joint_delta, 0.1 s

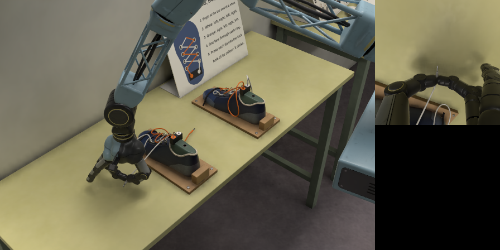R joints -10 66 7 88 -15 24 13, 764 189 31, 5 1 -100, 97 24 5, 0, tips 0 -12 157, 30 106 171, 0 7 160, -30 107 170. Torso joints 693. Base. Camera 60 969 1087, 41 -66 -63, -86 -52 -2

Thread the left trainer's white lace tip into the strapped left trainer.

R492491513474472519490500t500508496i500492505m500486492r500492505 B500500500
